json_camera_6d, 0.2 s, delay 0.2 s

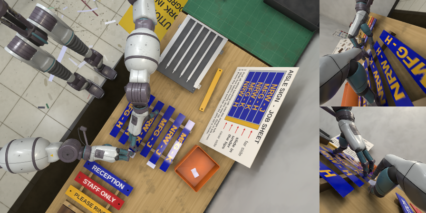R -152 218 993, 63 18 75, 75 9 -65, 13, tips 21 34 153, 23 81 155, 9 54 93. L -60 114 1009, 44 35 83, 49 -86 10, 119, tips 20 38 136, 30 -153 137, 6 -154 138. Base. Camera 1041, 0 -8 -100
{"right": {"position": [-0.152, 0.218, 0.993], "rotation": [0.190, -0.979, 0.078, 0.752, 0.094, -0.652], "gripper": 0.013, "thumb": [0.021, 0.034, 0.153], "index": [0.023, 0.081, 0.155], "middle": [0.009, 0.054, 0.093]}, "left": {"position": [-0.060, 0.114, 1.009], "rotation": [-0.754, -0.363, 0.547, 0.492, -0.865, 0.104], "gripper": 0.119, "thumb": [0.020, 0.038, 0.136], "index": [0.030, -0.153, 0.137], "middle": [0.006, -0.154, 0.138]}, "base": [0.000, 0.000, 0.000]}

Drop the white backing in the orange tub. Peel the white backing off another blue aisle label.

{"right": {"position": [-0.137, 0.220, 0.996], "rotation": [0.190, -0.979, 0.078, 0.753, 0.094, -0.651], "gripper": 0.006, "thumb": [0.021, 0.040, 0.153], "index": [0.023, 0.076, 0.155], "middle": [0.009, 0.054, 0.093]}, "left": {"position": [-0.059, 0.115, 1.014], "rotation": [-0.756, -0.362, 0.546, 0.492, -0.864, 0.108], "gripper": 0.119, "thumb": [0.022, 0.037, 0.137], "index": [0.030, -0.153, 0.137], "middle": [0.006, -0.154, 0.137]}, "base": [0.000, 0.000, 0.000]}
